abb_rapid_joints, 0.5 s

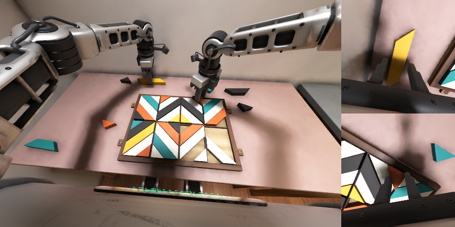R joints 104 24 -119 92 -76 67 18, 466 -100 51, 0 0 -100, 69 -72 0, 29. L joints 89 13 -104 45 -81 79 -55, 597 143 36, 0 0 -100, -100 -7 0, 45. Torso joints 353. Base. Head 4 55. Camera 112 5 415, 57 4 -82, 7 -100 0
T_ROB_R: MoveAbsJ [104.5,23.6,-118.9,91.6,-76.3,67.5,18.0], vmax, fine, tool0;
T_ROB_R: g_MoveTo 29.2;
T_ROB_L: MoveAbsJ [88.7,13.2,-103.6,44.8,-80.8,79.4,-55.4], vmax, fine, tool0;
T_ROB_L: g_MoveTo 45.2;
Set_torso [352.6];
Set_base [0.0,0.0,0.0];
Set_head [4.0,54.9];

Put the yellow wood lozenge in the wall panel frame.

T_ROB_R: MoveAbsJ [103.3,23.1,-119.4,91.4,-77.3,66.3,18.6], vmax, fine, tool0;
T_ROB_R: g_MoveTo 0.0;
T_ROB_L: MoveAbsJ [87.9,12.9,-103.7,44.1,-81.0,78.8,-55.7], vmax, fine, tool0;
T_ROB_L: g_MoveTo 5.2;
Set_base [0.0,0.1,0.0];
